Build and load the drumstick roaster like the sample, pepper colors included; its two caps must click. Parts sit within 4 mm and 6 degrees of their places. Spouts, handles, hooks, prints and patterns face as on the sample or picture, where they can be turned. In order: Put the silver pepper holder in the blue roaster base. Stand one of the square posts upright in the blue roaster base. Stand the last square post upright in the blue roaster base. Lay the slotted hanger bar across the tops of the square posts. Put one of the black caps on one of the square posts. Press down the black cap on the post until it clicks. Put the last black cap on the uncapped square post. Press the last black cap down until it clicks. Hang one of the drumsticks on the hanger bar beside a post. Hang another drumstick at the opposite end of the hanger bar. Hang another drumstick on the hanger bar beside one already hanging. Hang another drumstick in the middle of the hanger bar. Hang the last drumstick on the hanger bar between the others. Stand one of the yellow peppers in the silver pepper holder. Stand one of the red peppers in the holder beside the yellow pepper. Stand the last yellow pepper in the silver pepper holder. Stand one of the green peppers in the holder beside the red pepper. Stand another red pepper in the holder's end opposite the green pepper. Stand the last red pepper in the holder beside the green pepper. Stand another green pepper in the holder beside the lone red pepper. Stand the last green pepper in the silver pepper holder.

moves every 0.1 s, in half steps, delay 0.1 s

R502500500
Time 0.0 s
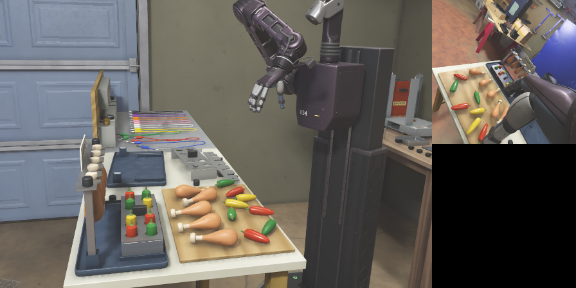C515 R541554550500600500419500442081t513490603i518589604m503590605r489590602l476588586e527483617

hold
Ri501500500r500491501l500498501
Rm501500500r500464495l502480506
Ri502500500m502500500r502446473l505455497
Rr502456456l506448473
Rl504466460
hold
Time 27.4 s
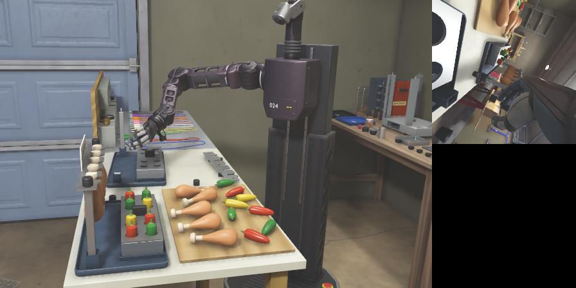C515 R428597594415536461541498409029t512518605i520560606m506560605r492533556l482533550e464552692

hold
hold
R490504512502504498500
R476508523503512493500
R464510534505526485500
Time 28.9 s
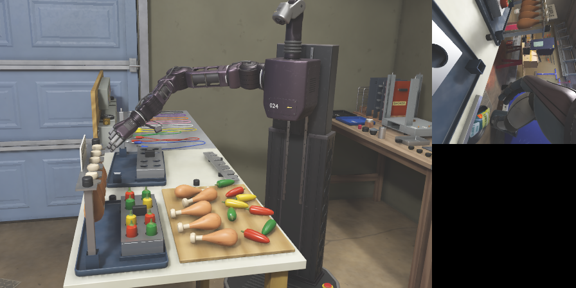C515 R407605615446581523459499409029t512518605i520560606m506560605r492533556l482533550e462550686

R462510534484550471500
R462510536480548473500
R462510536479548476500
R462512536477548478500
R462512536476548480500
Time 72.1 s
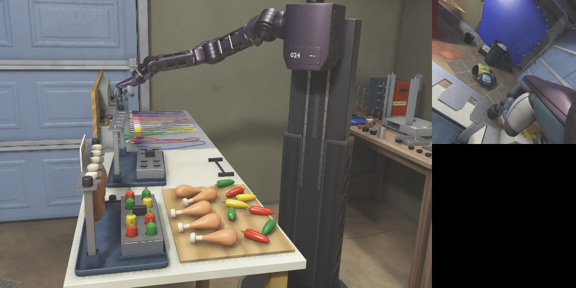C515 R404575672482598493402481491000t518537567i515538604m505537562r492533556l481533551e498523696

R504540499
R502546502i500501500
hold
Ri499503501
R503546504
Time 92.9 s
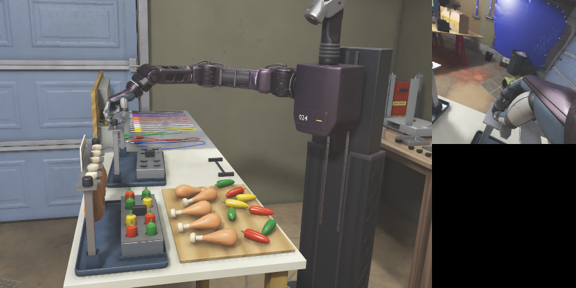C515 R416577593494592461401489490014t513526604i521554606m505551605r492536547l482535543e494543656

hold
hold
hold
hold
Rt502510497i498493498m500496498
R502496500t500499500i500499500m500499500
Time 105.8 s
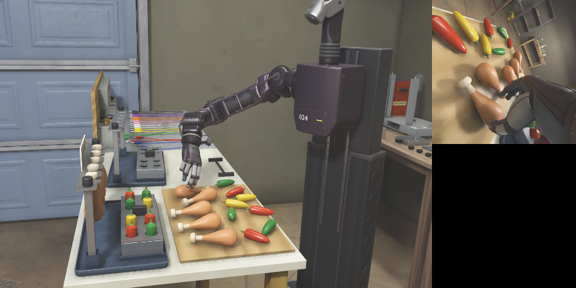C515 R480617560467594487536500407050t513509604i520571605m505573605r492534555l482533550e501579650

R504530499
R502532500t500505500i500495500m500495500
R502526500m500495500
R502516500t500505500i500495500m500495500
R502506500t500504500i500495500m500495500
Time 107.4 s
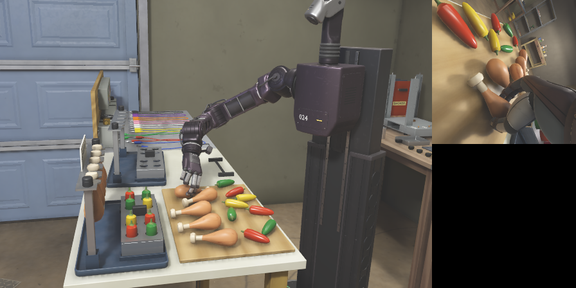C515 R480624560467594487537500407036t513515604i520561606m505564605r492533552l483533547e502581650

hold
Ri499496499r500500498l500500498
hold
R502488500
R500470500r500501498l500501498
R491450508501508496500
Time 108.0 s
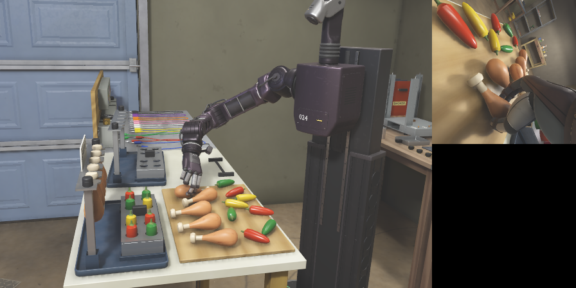C515 R480622561467594487537500407036t513515604i520561605m505564605r492533549l482533544e502580650

R478438521504524487500
R469444529506538478500
R467458529507548474500t500510499r499501499l500501500
R470472524504552471500
R470480524502554469500
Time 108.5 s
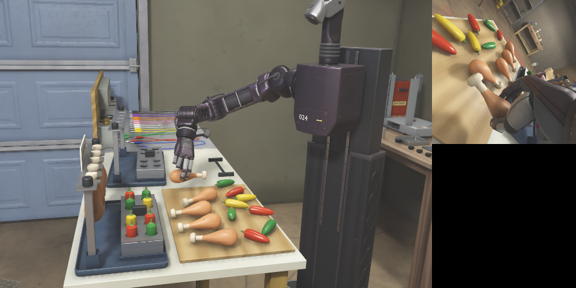C515 R473611567482598499506500400036t513515604i520561605m505564605r491535548l482535543e500574652

R472482526498552470500
R470484526496552470500
R471486528493552473500
R471488528491554473500
R473488530489554474500
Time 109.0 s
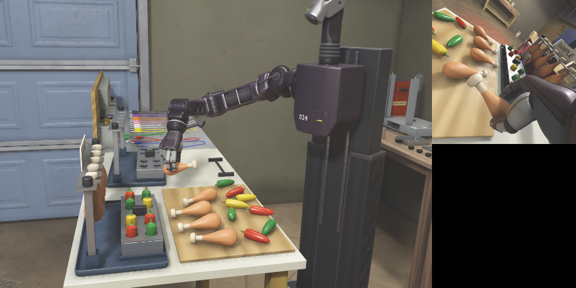C515 R467607574507600497462500408036t513515605i520561605m505564605r491535547l482535543e500571657

R473488530487554474500
R471488530483552475500
R471490530481552477500
R472490532480554480500
R476490531478554482500
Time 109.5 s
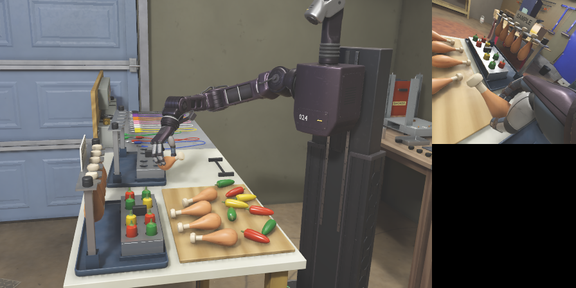C515 R460605580521595478428500431036t513515605i520561605m505564605r491535547l482535543e503565664

R476490531474554483500
R476490531473552485500
R476492531473552489500e518466531
R479492529472552491500r500501499e530510527
R479492529472554493500e543558522
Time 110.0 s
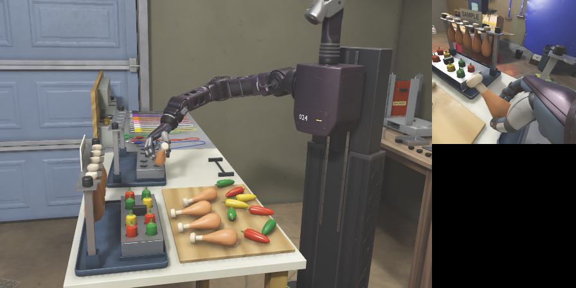C515 R453603588514583446404499474036t513515605i520561605m505564605r491535547l482535543e508558672

R478492533471554496500e552586514
R478492533469554498500
R480494531469554500500
R479492527470554504500
R478492525471554508500
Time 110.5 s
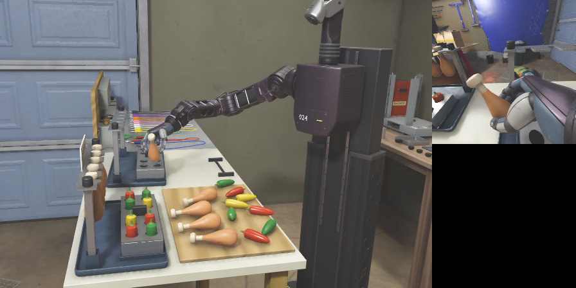C515 R446600595485566426402500520036t512515605i520561605m505564605r491536547l482535543e522582672

R478492523471554510500
R478494523472552512500
R478494521474552515500
R477496519475554517500
R471494516478554521500e529572390
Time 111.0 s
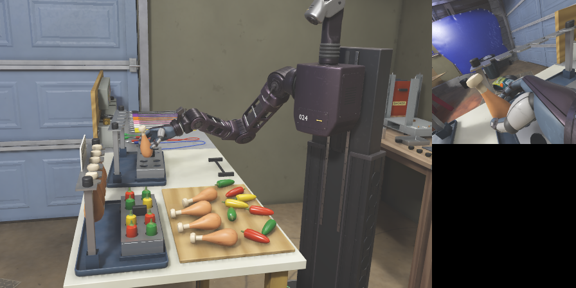C515 R440598601449546427418500557036t512515604i520561605m505564605r491536547l482535543e533605655

R462494516478554523500e518558382
R457494510483544520500e503538389
R454496503489532514500e487520411
R461496498496518509500e479504445
Re485500476
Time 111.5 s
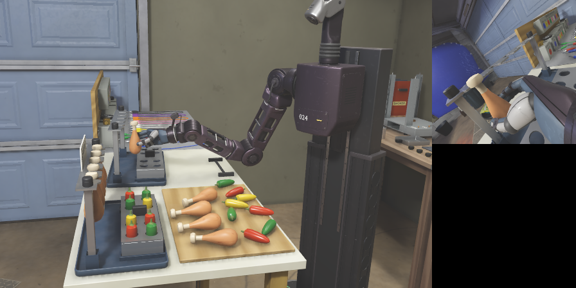C515 R428597605419526447445500584036t512515604i520561605m505564605r491536547l482535543e534614632

R496498499
hold
hold
R489496498498500498500
R479494496495500497500
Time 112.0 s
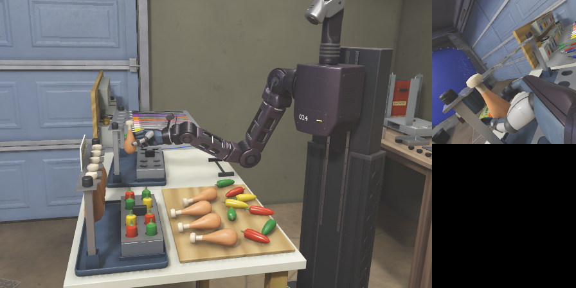C515 R426597605419526447446501584036t512515604i520561605m505564605r491536547l482535543e532614631

R469496496
R468498494498500498500
R469498496
R475498495t502511498m500494498
R483502497
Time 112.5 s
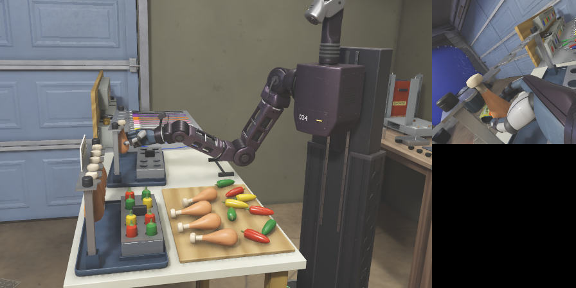C515 R418597604419526447446503584036t512515604i520561605m505564605r491536547l482535543e526611628

R491506498
R498504498
hold
hold
Rt501508499i500497500m500496499
Rt500503500i500499500m500499500
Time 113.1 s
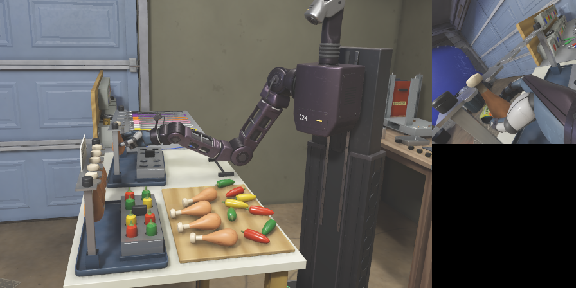C515 R417598604419526447446503584035t513515604i520561605m505564605r491536547l482535543e525611627

Rt500499500i500501500m500501500
Rt500497500i500503500m500503500
Rt500495500i500505500m500505500
Rt501495500i500507500m500505500r500500503l500500501
Rt500497500m500502500r500499503l500498505
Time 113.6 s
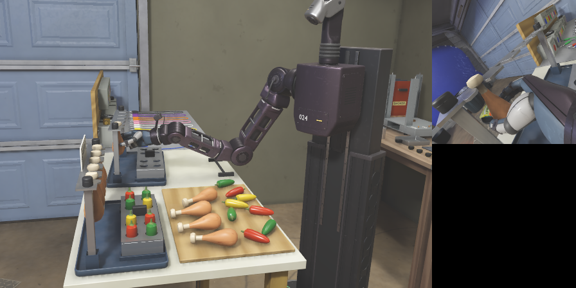C515 R417598604419526447446503584045t512510605i520566605m505569605r491536547l482535543e525611627

Rr500498506
R504500499r500499504l500499502
R516500509r500500503l501500501
R532498518t500499500i500502500m500501500r500500502l501500501
R554492528e541512541
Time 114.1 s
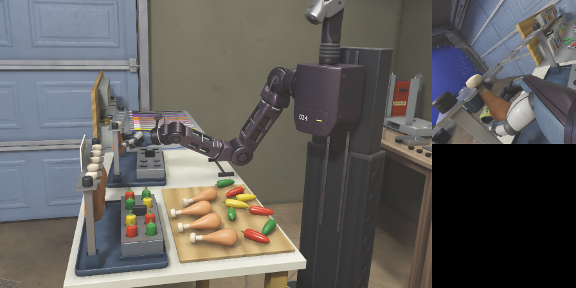C515 R420598606419526447446503584049t512509604i520570605m505570605r491534553l482533548e527612629

R570480533i500501500r500500502l500500501
R581454527l500500502
R585428518r500500501
R583414506e516498529
R576416503e505494526
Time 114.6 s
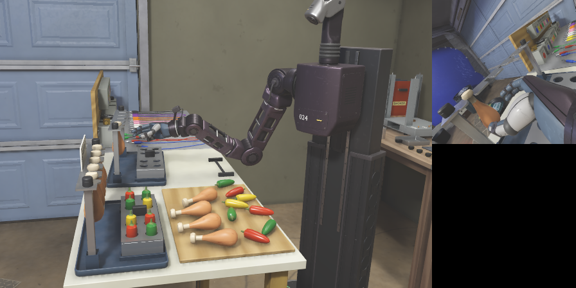C515 R439586612419526447446503584050t512508605i520571605m505570605r491534555l482533550e537613639

R559432501e497494517
R541452500
R522474500
hold
hold
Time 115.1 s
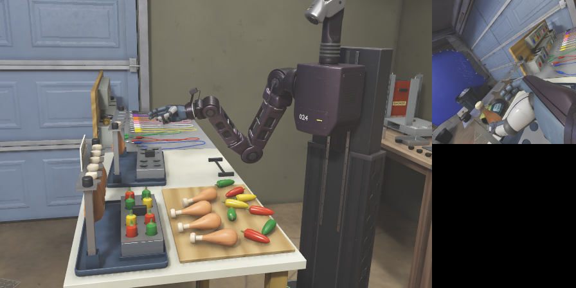C515 R448575612419526447446503584050t512508605i520571605m505570605r491534555l482533550e536612641

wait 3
R500504488502496500500
R495514466505488495500
R491530434510476488500e484500483
R490544396515462481500e475500468
R495556358518446478500e470498459
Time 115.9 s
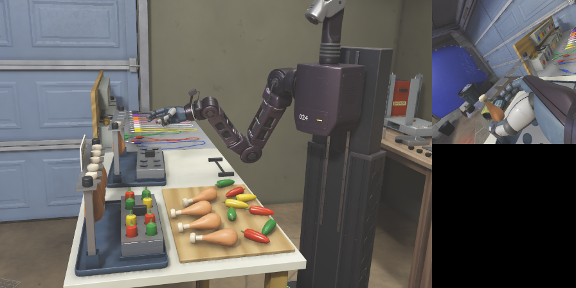C515 R446581600430535437434503575050t512508605i520571605m505570605r491534555l482533550e533613637

R509562327524430477500e462494452
R528568299528416478500e457490445
R554566279531402484500e451484436
R584562272535392489500e446476431
R613554276534382497500e443470426
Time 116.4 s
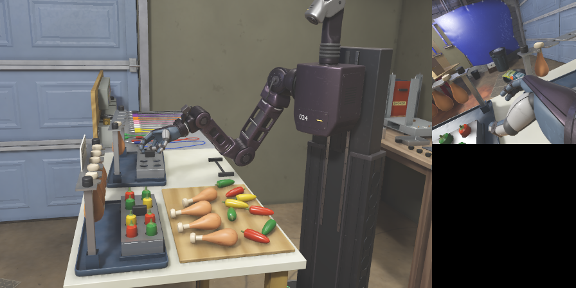C515 R457598550492560421401505514050t512508605i520571605m505570605r491534555l482533550e523610623

R633548296531376504500e442460424
R647542322528374509500e442452424
R649538355523376514500e442444424
R638536391518382517500e447438427
R619532424512388520500e452432432
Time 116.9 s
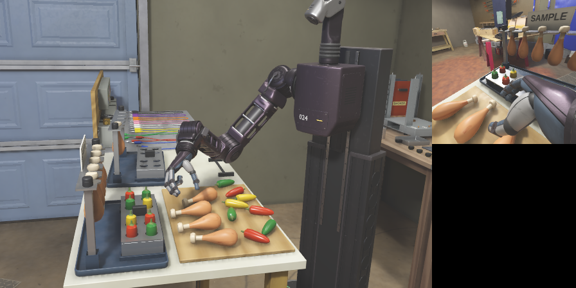C515 R493610511551578464437505423050t512508605i520571605m505570605r491534555l482533550e509598604

R594528451508400519500e457428435
R566524471505412517500e460426443
R536520485503426518500e465424448
R511512492499438516500e471426455
R489506496495450515500e476428462
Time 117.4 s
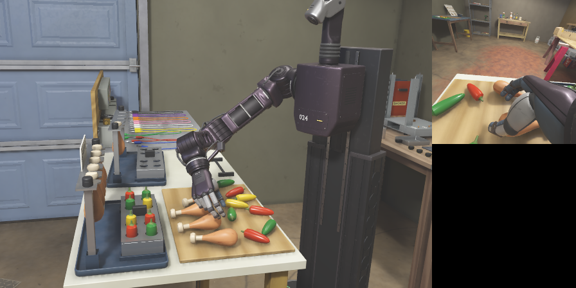C515 R507616505549587505502504400050t512508605i520571605m505570605r491534555l482533550e500580590

R473498499493462516500e482438469
R465492501493472516500e487446476
R466490503494480513500e490456482
R468488502494486511500e491462487
R474490501496492509500e494472491
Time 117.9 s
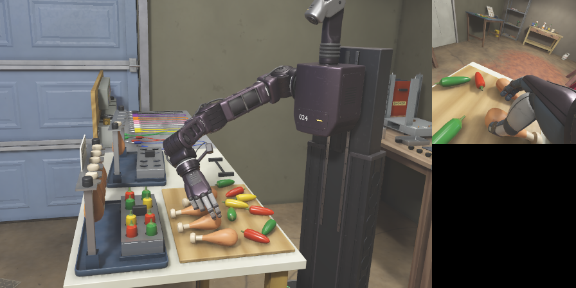C515 R498615505537592511526501403050t512508605i520571605m505570605r491534555l482533550e497568584

R484492501497494507500e497482494
R496496501498498502500
R502498500
hold
hold
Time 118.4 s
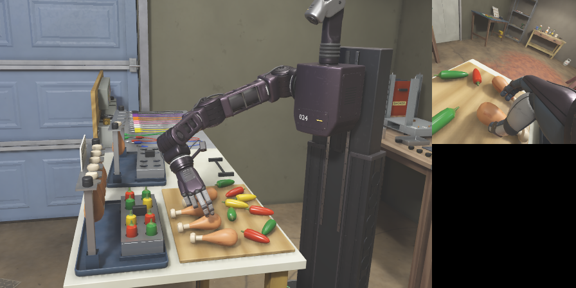C515 R496614505534593510528500404050t512508605i520571605m505570605r491534555l482533550e496565583

R502512500
R502526500
R504540499
R504542499t500505500i500495500m500495500
R504536499500500502500
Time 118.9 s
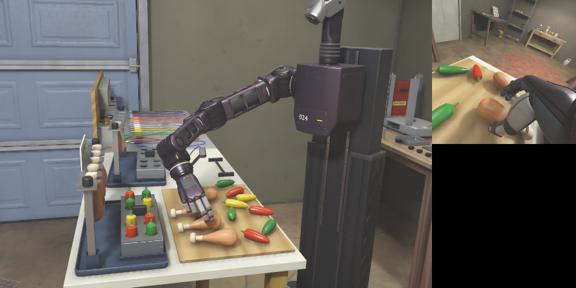C515 R496622505534593510528500404046t512510605i520568605m505568605r491534555l482533550e499569582

R502524502t500505500i500495500m500495500
R502512502t500504500i500495500m500495500
Rt500504500i500495500m500495500
Rt500499500i500501500m500495500
Ri500501500m500495500
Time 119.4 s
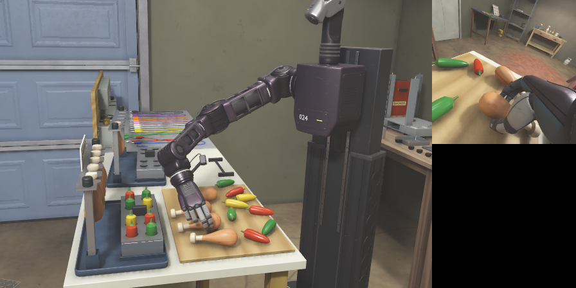C515 R496624505534594510528500404038t512513605i520565606m505562605r491534555l482533550e499570581

Rt500503500i500498500m500499500
Rt501509499i500495499m500498499r500500499l500500499
Rt501512498i499494499r500500497l501500498
Rt500509499i499496499
Ri499495500m500497499l501500498
R504496499m500496499r500500498l500500498
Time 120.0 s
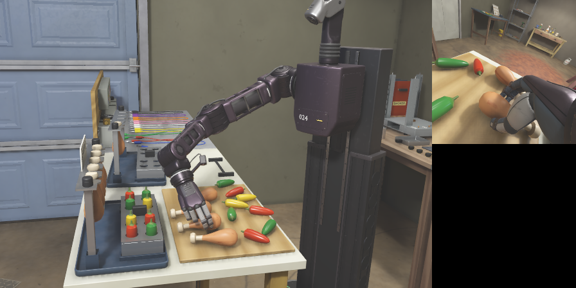C515 R496624505534594510528500404036t512514604i520564605m505561605r492534553l482533548e499570581

R502478500r500500498
R501456504t501509499i500495499r500500498l500500498
R491428524497500507500r500500498
R481410551496502513500t501510499i500495499r500500498l501501498e447454582
R471404581492506524500t501511498i500494499m500496499r500500498e437440616
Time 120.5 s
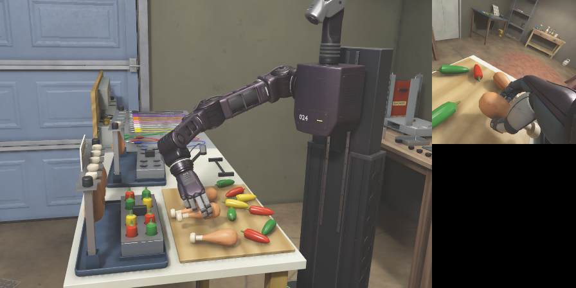C515 R493610511528596508527500404036t512514605i520564605m505561605r492534550l482533545e493565590

R463414603492508532500m500495499r500501498l500501498
R458430618491508536500i499494499
R453446625491508538500
R452464628491508538500
R450474630493508538500r500501499l500501499
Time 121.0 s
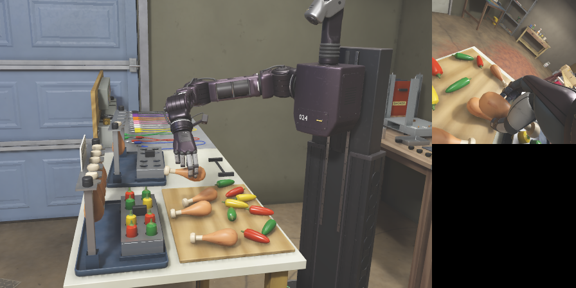C515 R480596541496600499519499402035t512514604i520564605m505561605r492535548l482534543e485553625

R451484632495508538500
R451488632495508538500
R450494630496508540500
R450498630496508540500
R450500630496508540500
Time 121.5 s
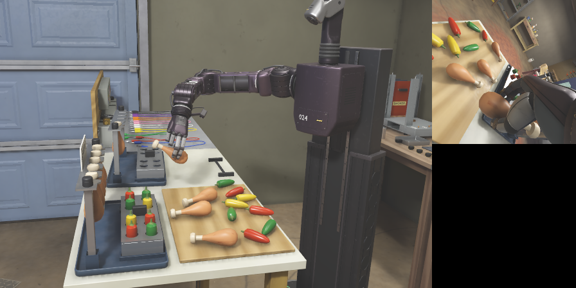C515 R468594570466594496513500401035t512514604i520564605m505561605r492536547l482535543e495548658

R449500632496508540500
R448500630498508539500
R448502628498508539500
R448502628499508539500e574472565
R448504630499510539500
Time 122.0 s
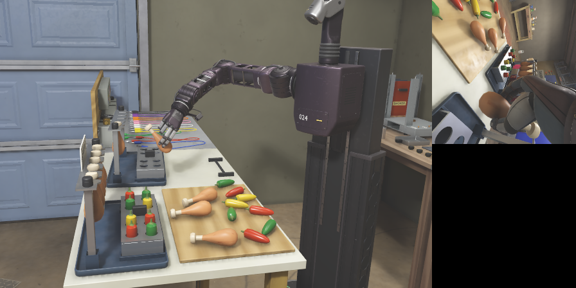C515 R452594606434575496506500400035t512514604i520564605m505561605r492536547l482535543e514540679

R446504631499510539500
R446506631499508539500
R446504629500508541500
R445506627500508541500
R445508627500510541500
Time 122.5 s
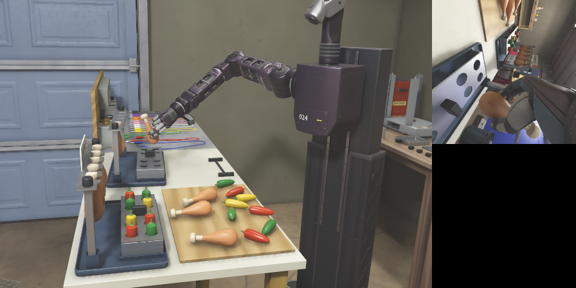C515 R439595636414552501499500400035t513514604i520564605m505561605r492536547l482535543e524533685

R443510625501508538500
R436510610503508536500
R430510591502506530500
R433506552502506520500
R445502519
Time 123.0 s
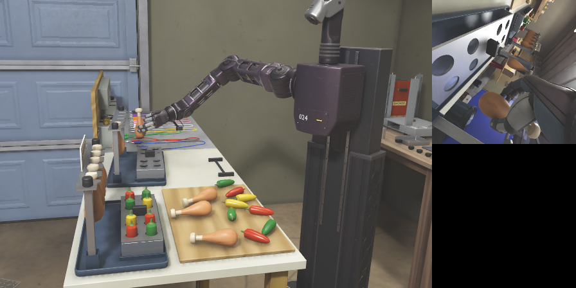C515 R423597662404527506494500400035t513514604i520564605m505561605r492536547l482535543e517539681

R469500498500502502500
R489498496
hold
hold
R501498496
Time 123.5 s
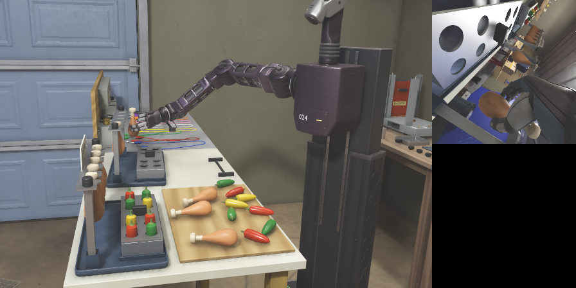C515 R419597662404526507493500400035t513514604i520564605m505561605r492536547l482535543e514541679

hold
hold
R501496496
hold
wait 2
R489500496500500502500
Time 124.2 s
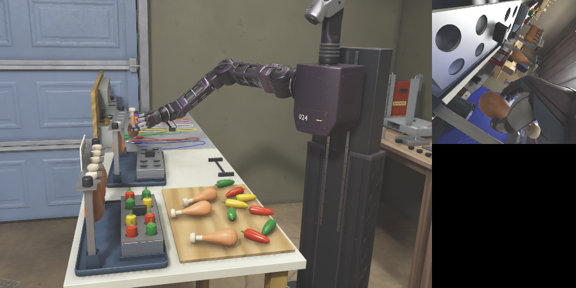C515 R419597662404526507493500400035t513514604i520564605m505561605r492536547l482535543e514541679

R477500496501500504500
R468500494
R466498492502500502500
R468498492
R472500493
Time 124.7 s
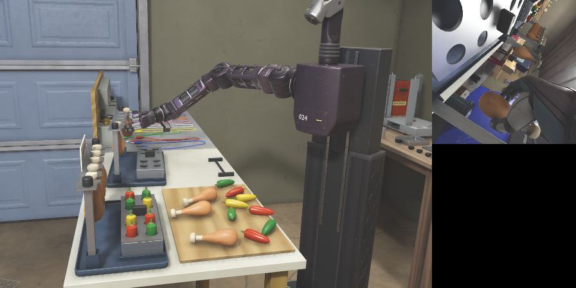C515 R411597661403524507493501400035t513514604i520564605m505561605r492536547l482535543e509545675

R483504495
R491506496
R497504496
Rt499510498i500494499
hold
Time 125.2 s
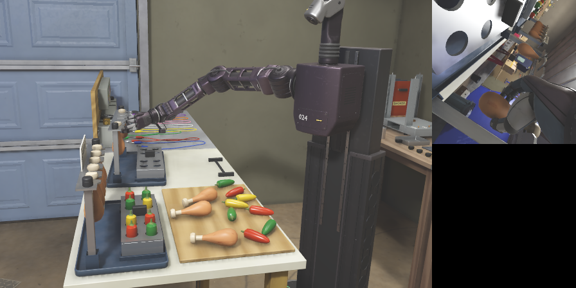C515 R408598661403524507493501400035t513514604i520564605m505561605r492536547l482535543e506548672

hold
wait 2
R504500499
R504500501
hold
hold
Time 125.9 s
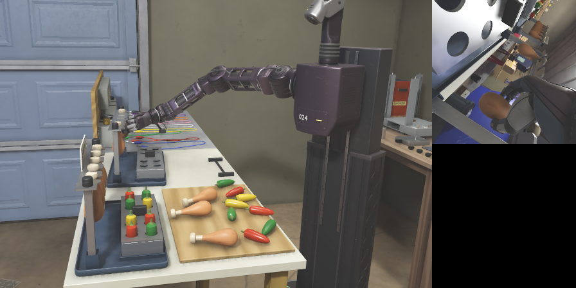C515 R408598661403524507493501400035t511514604i520563605m505561605r492536547l482535543e506548673

Rt502511499
hold
Rt501505500i500497500m500498499
Rt499500500i500499500m500499500
Rt500498500i500502500m500502500
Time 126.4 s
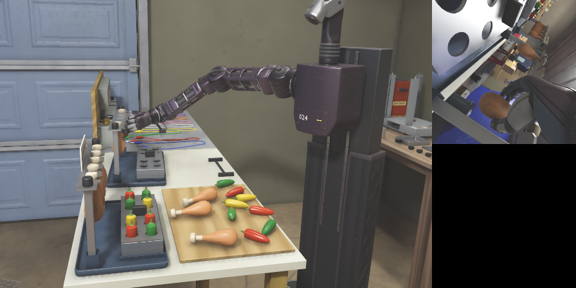C515 R408598661403524507493501400037t511513604i521564605m505561605r492536547l482535543e506548672

Rt500496500i500504500m500504500
Rt501495500i500506500m500509500r500500501l500500501
Rt501497500r500498503l501498502
Rt501499500m500505500r500499505l500499503
Ri499500500m500501500r500499503l501498504
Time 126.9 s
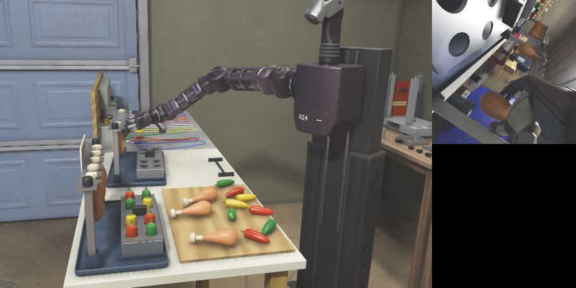C515 R408598661403524507493501400049t512509604i521570605m505570605r492534551l482534545e506548672

R511498496l500499504
R532498496r500500502
R556492493t500499500i500501500m500501500l500500502
R575482487
R585458475r500500502l500500501
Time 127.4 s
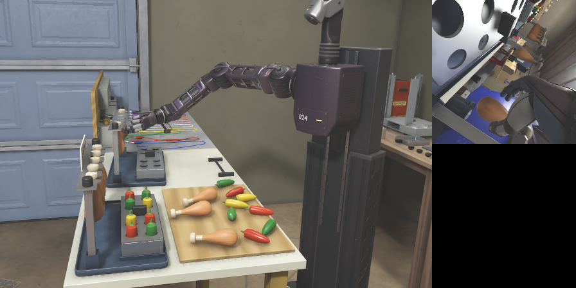C515 R420596659403524508492501400049t512508604i520570605m505570605r492534553l482533549e513542679

R586428463i500501500l500500501
R584400451r500500502
R583388447
R581388445
R575394448e587474526
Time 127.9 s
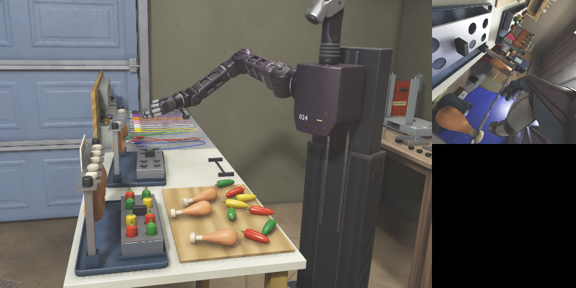C515 R440572648403524508492502400050t512508604i520571605m505570605r492534555l482533550e536529690

R563414457e566472514
R546436466e541464502
R528462474e520466496
R511482484e508484498
hold
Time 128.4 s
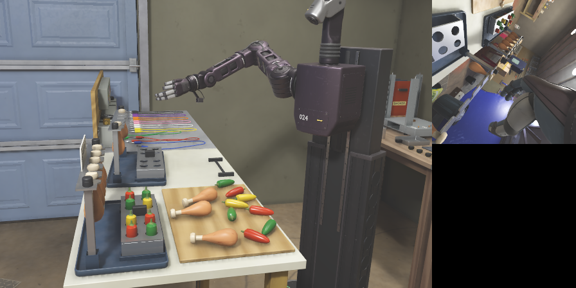C515 R449561643403524507493501400050t512508604i520571605m505570605r492534555l482533550e546522691

hold
hold
R501500496
hold
hold
R499500494
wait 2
